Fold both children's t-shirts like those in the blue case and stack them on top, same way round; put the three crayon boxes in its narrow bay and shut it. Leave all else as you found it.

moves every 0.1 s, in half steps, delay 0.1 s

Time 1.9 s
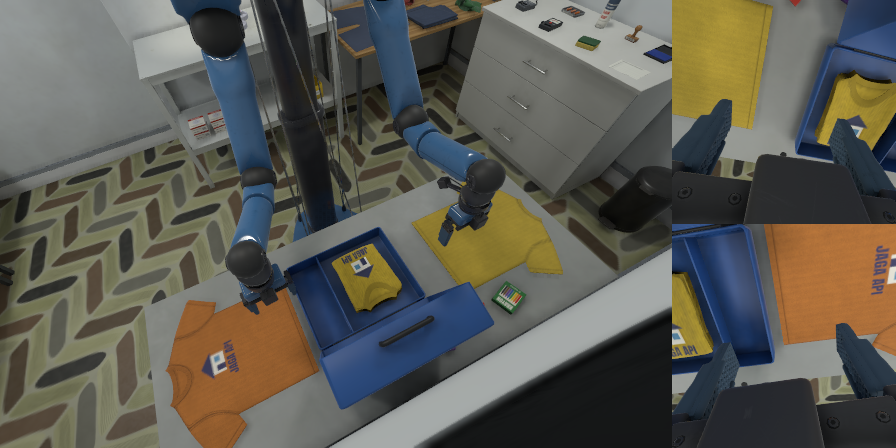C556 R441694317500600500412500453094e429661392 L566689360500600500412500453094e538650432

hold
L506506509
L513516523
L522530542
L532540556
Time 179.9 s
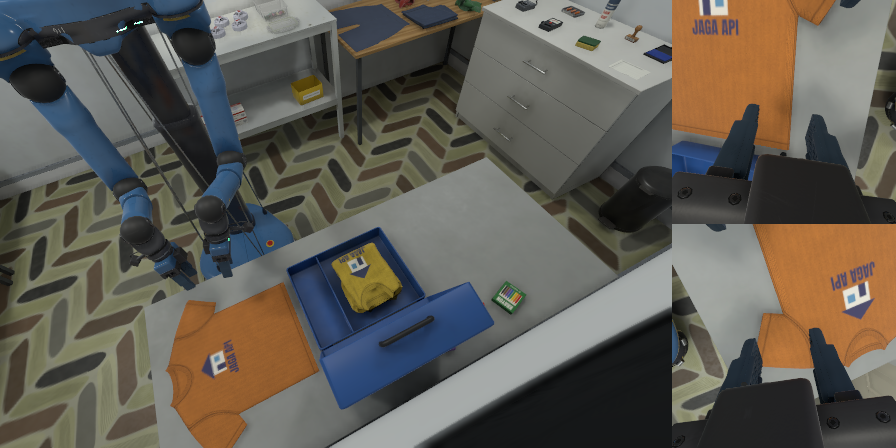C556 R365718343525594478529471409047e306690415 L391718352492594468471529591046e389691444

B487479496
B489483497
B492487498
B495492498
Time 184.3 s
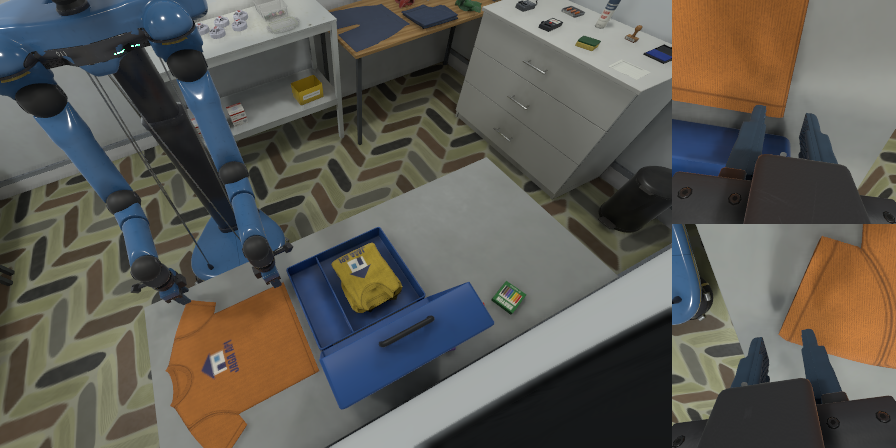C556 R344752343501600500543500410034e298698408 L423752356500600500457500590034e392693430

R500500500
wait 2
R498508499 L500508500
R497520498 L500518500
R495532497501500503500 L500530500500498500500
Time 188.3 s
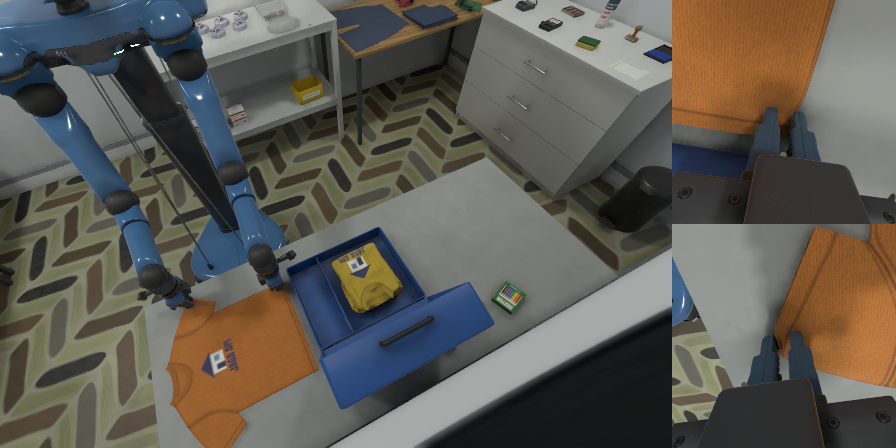C556 R344763340500600500543500410013e299696406 L424763355500600499456501590013e393691428

R503506492500500500493 L503508492502500501494
R504506493 L503508495502500501495
R502506497502500501495 L502508497
hold
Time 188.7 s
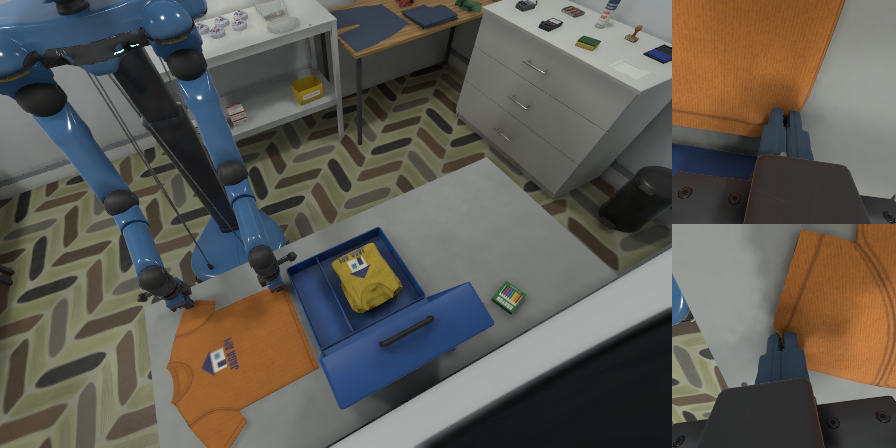C556 R344763339500600499543500410002e299695405 L424763353500600500456500590004e394689426

R500508500
hold
hold
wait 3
R499496497498500499500 L498500503498500499500
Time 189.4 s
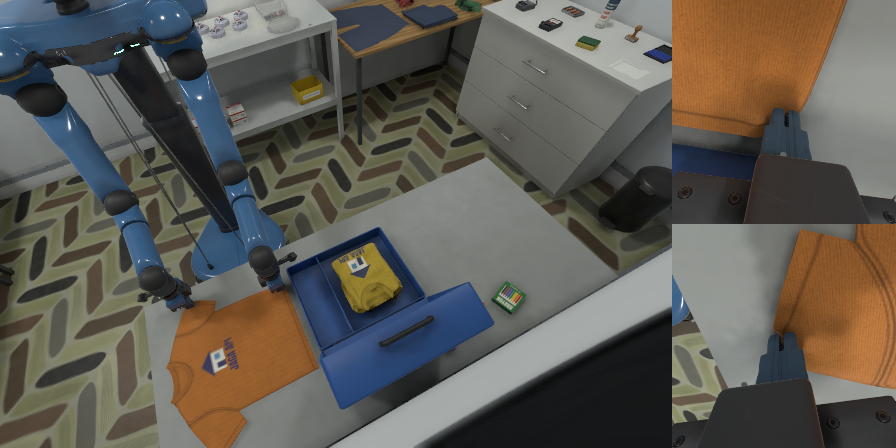C556 R344763339500600500543500410002e300694404 L425763353500600500456500590002e395688425

R498482496495500497500 L494492505
R498462496491500496500 L493480507496500499500
R497448498487500494500 L490468508492502497500
R496442499487500494500 L488464511492502497500
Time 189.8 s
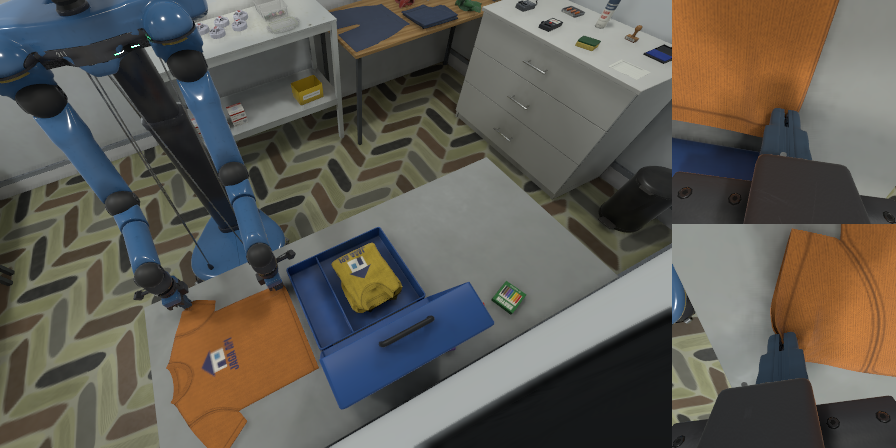C556 R344757338502600495543494410002e298697407 L424760354501600497456503590002e393692429

R494442498487500494500 L487464513492500497500
R494444498487500494500 L485468514493500496500
R492446502487500494500 L483470518492500494500
R488444507486500493500 L481470521491500496500
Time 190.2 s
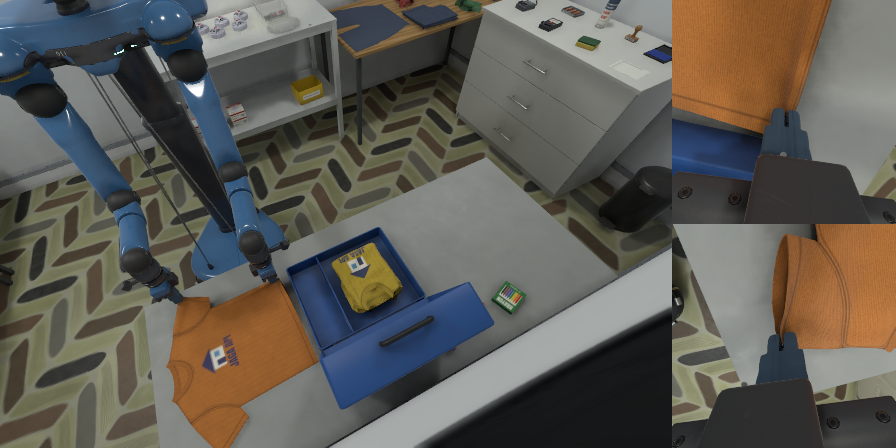C556 R343744338508599485543483411002e294701411 L420752357504599491457510590002e389698436

R486444510485500494500 L478470526491500496500
R488442511485500494500 L476468528491500496500
R489442509486500493500 L479470527489500495500
R487444508486500493500 L478470526489500495500
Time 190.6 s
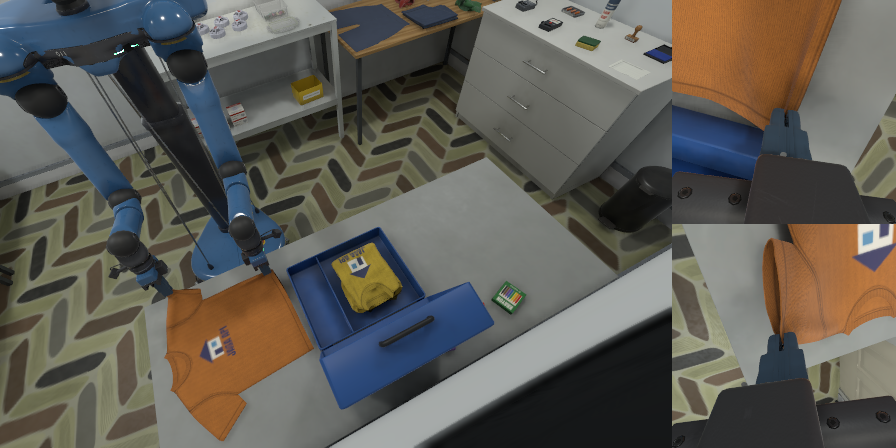C556 R340730340514595472541469414002e290705418 L415744363508598482457520588002e384705447

R487444508486500493500 L478472526491500496500
R489444509485500494500 L479470524491500496500
R489446509485500494500 L479470524491500496500
R490454508489500495500 L481476521492500497500
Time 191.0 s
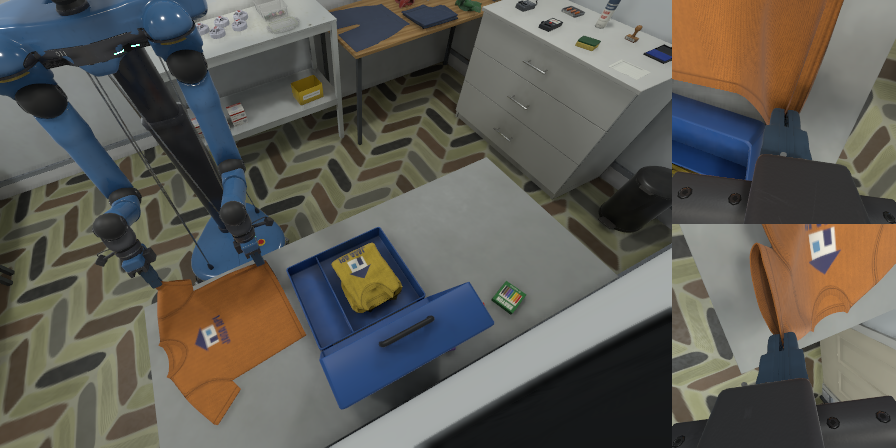C556 R337719342518591463540459418002e288706420 L411739368511596476458527587002e381708453

R491468506493500496500 L487484515495500497500
R496484502
R500496500498500499500 L499500502
hold
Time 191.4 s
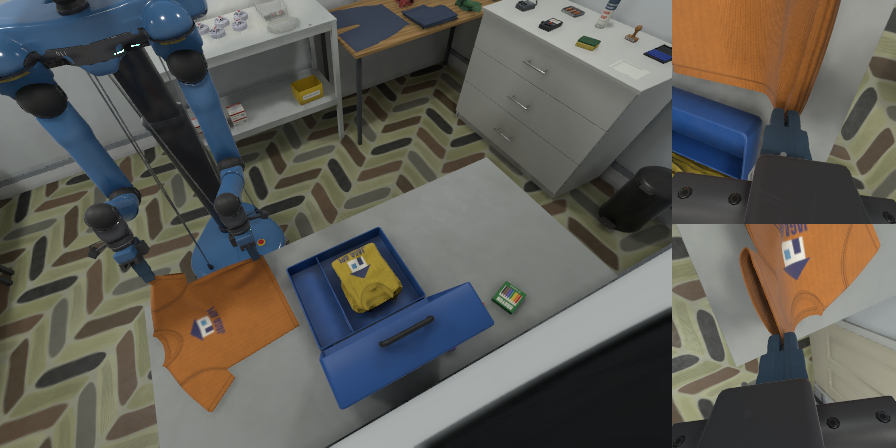C556 R336713343520589458538454420002e287707422 L408736371513595473459530586002e378710457

hold
hold
hold
hold
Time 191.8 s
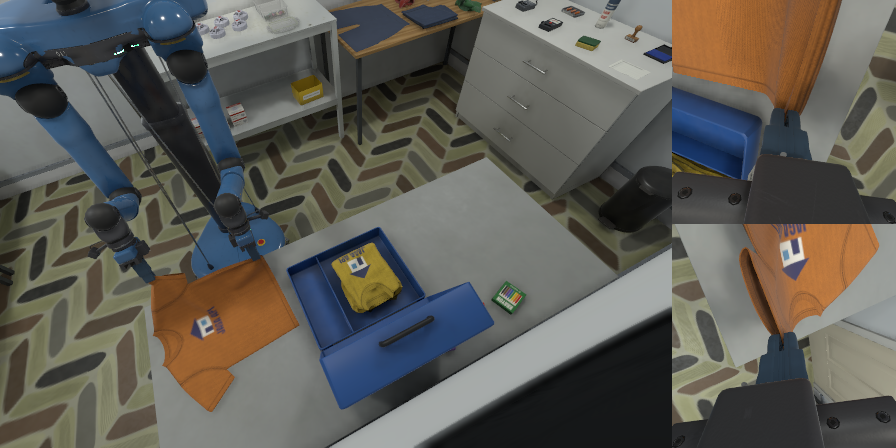C556 R336713343520589458538454420002e287707422 L408736371513595473459530586002e378710457

hold
hold
hold
R500498500
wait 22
L500498500
R500494500 L500494500
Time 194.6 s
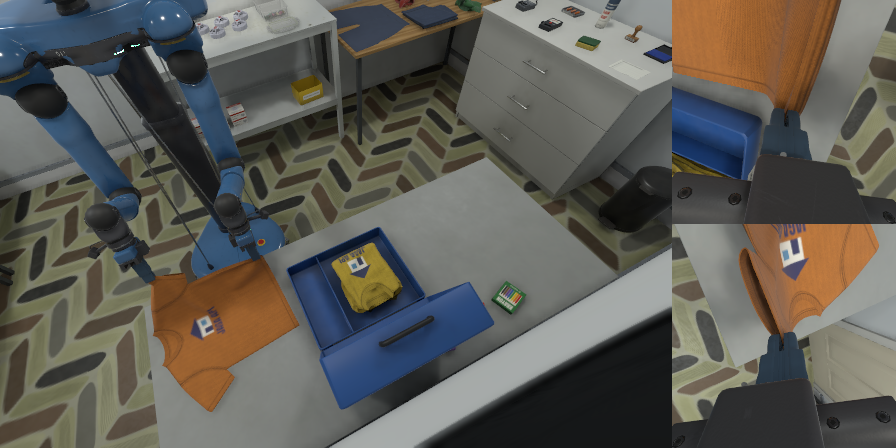C556 R336713343520589458538454420002e287707421 L408736371513595473459530586002e378710457

R500484500e499484502 L500484500e499484502
R500472500e498470503 L500472500e499470504
R499462502e498462503 L499462502e501460503
R499454502e501458498 L501454503e500460500
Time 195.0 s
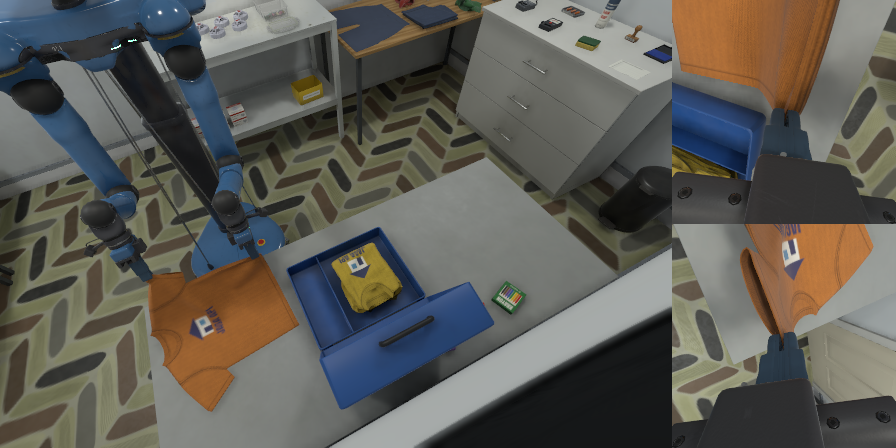C556 R336707343520589458538454420002e287701421 L408730371513595473459530586002e378704457

R499446502e503456495 L500446500e501458498
R500452500e501458498 L500452500e501458498
R500460500e499460502 L500460500e499460502
R500460500e499460502 L500462500e499460502
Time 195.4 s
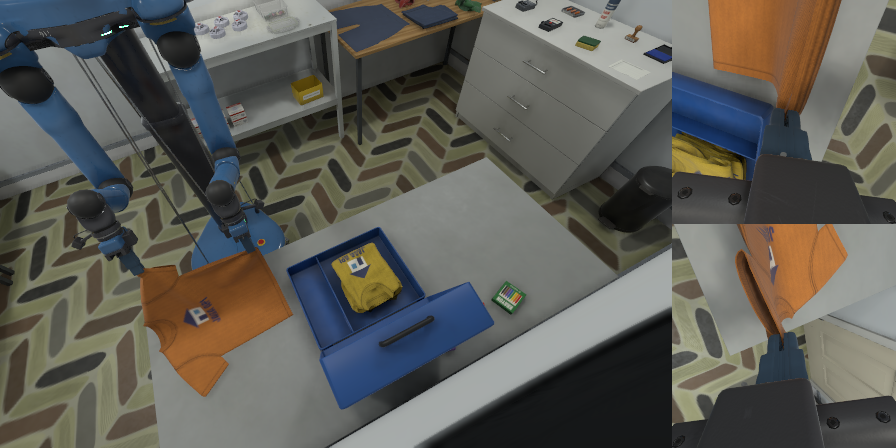C556 R336698343520589458538454420002e288694421 L408720371513595473459530586002e379697457

R499458502e499460502 L500458500e499460502
R499458502e499460502 L500458500e499460502
R500460500e499460502 L500458500e499460502
R500460500e499460502 L500460500e499460502
